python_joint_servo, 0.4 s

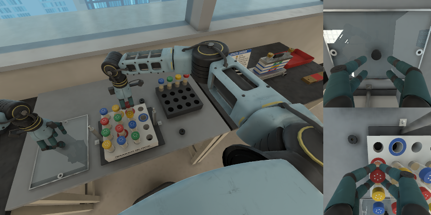R joints 88 18 -99 74 -90 80 64, 532 -60 120, 0 0 -100, -99 13 0, 5, tips 19 -9 130, 19 12 130, -19 14 130, -19 -12 130. L joints 95 45 -119 85 -83 65 28, 523 271 68, 0 0 -100, 99 -15 0, 43, tips 19 29 131, 19 -30 131, -19 -30 131, -19 30 131. Torso joints 739. Base. Camera 120 -32 610, 53 -27 -81, -45 -89 0
right.servo_j([1.533, 0.315, -1.725, 1.297, -1.564, 1.400, 1.111])
right.gripper.move(0.005)
right.move_thumb(0.019, -0.009, 0.130)
right.move_index(0.019, 0.012, 0.130)
right.move_middle(-0.019, 0.014, 0.130)
right.move_ring(-0.019, -0.012, 0.130)
left.servo_j([1.664, 0.793, -2.074, 1.475, -1.455, 1.140, 0.494])
left.gripper.move(0.043)
left.move_thumb(0.019, 0.029, 0.131)
left.move_index(0.019, -0.030, 0.131)
left.move_middle(-0.019, -0.030, 0.131)
left.move_ring(-0.019, 0.030, 0.131)
torso.move(0.739)
base.move(0.000, 0.000, 0.000)

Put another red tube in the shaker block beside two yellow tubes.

right.servo_j([1.570, 0.334, -1.706, 1.319, -1.543, 1.439, 1.111])
right.gripper.move(0.013)
right.move_thumb(0.019, -0.014, 0.130)
right.move_index(0.019, 0.017, 0.130)
right.move_middle(-0.019, 0.019, 0.130)
right.move_ring(-0.019, -0.017, 0.131)
left.servo_j([1.665, 0.795, -2.074, 1.477, -1.456, 1.140, 0.496])
left.move_thumb(0.019, 0.030, 0.131)
left.move_ring(-0.019, 0.029, 0.132)
